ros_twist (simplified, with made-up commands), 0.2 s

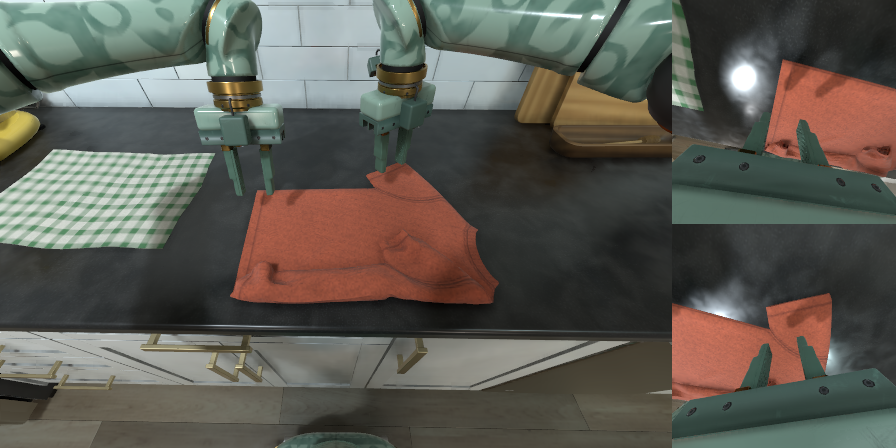R 576 -100 228, -8 -5 -100, 53 -85 0, 36. L 505 132 229, -31 -1 -95, 3 -100 0, 37. Base. Head 0 50. Camera 192 0 508, 64 0 -77, 0 -100 0

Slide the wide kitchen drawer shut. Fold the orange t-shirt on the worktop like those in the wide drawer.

right_twist: {linear: {x: 0.086, y: -0.030, z: -0.033}, angular: {x: -0.07, y: 0.14, z: -0.08}}
right_gripper: {position: 0.036}
left_twist: {linear: {x: 0.088, y: -0.025, z: -0.035}, angular: {x: 0.00, y: 0.54, z: 0.00}}
left_gripper: {position: 0.037}
cmd_vel: {linear: {x: 0.000, y: 0.000}, angular: {z: 0.00}}
head: {pan: 0.00, tilt: 0.00}
